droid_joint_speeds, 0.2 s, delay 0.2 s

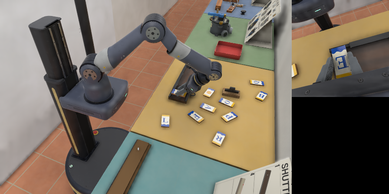R joints -15 58 61 11 101 14, 466 148 51, -66 2 -75, 2 100 0, 36. Torso joints 499. Base. Camera 635 -730 795, -28 69 -67, 93 37 -1

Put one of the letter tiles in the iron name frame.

[0.00, 0.05, -0.01, 0.00, -0.05, 0.00, 0.75, 0.000, 0.000, 0.000, 0.00]
